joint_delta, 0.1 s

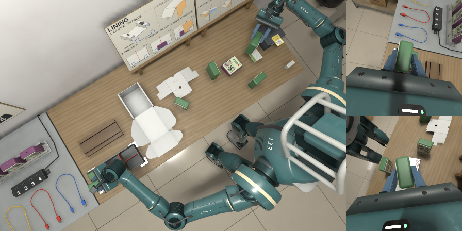R joints 57 67 -44 83 -60 104 -85, 425 -345 240, -18 66 -73, 96 26 0, 37. L joints 55 63 -42 71 -151 88 72, 516 656 205, 17 66 -73, 97 -25 0, 37. Torso joints 413. Base. Camera 370 310 1267, 10 -11 -99, -74 -67 0

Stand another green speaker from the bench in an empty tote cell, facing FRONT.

R500501500500501500500463 L488488495453493451496463 B500500500
